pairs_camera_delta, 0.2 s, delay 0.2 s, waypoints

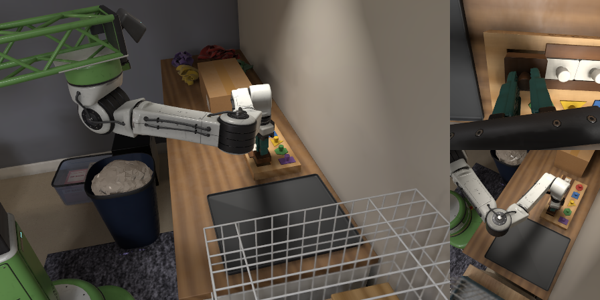R 140 -1 1323, 8 82 57, -42 -49 76, 18. Base. Camera 852, -7 -82 -57

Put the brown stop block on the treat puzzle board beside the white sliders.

position x=+1 y=+10 z=+6 grip=-18 | base forward=+0 left=+0 turn_left=+0.0
